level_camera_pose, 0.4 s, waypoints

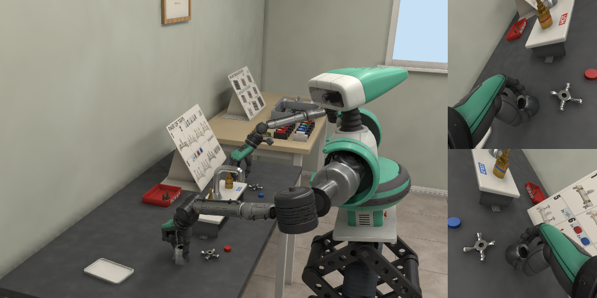R 87 776 1895, 0 100 0, -89 0 -45, 38, tips 15 18 124, 24 72 125, 6 72 125, -10 40 66, -21 39 59. L -114 776 1287, 0 100 0, 46 0 -89, 36, tips 15 -20 124, 24 -70 125, 6 -71 125, -10 -41 66, -22 -39 59. Base. Camera 812, 1 33 94, 100 -2 0
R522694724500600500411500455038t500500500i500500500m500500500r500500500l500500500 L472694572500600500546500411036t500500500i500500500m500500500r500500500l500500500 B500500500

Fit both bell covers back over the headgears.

R522690723500600500411500455021t500512498i500493499m500496499r500500495l501501495 L472690572500600500545500411019t501478495i499511498m500511497r500500495l501499496
